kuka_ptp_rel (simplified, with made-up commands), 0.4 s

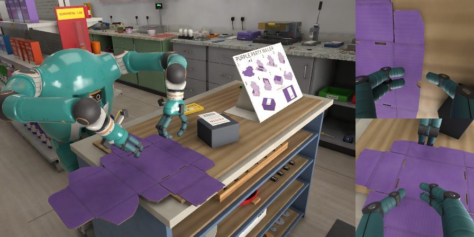R joints 115 55 -73 59 126 -81 13, 645 -110 63, -10 57 -81, 97 24 5, 28, tips 0 -27 146, 12 18 147, -12 18 147. L joints 122 42 -75 60 99 -88 -46, 649 69 44, 1 -14 -99, 2 99 -14, 39, tips 0 31 135, 12 -26 130, -12 -25 130. Torso joints 321. Base. Camera 1320 -520 513, -67 62 -41, 69 72 -5

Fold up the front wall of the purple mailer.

R: PTP_REL {A1 -0.04, A2 0.06, A3 -0.06, A4 0.22, A5 -0.16, A6 0.15, A7 0.19}
R: GRIP(10.4)
R: SET_thumb({thumb_x 0.0, thumb_y 2.6, thumb_z -0.1})
R: SET_index({index_x 0.0, index_y -0.6, index_z -0.1})
R: SET_middle({middle_x 0.0, middle_y -0.6, middle_z -0.1})
L: GRIP(37.0)
L: SET_thumb({thumb_x 0.0, thumb_y -9.2, thumb_z -5.4})
L: SET_index({index_x 0.0, index_y 5.6, index_z -2.2})
L: SET_middle({middle_x 0.0, middle_y 6.0, middle_z -2.6})
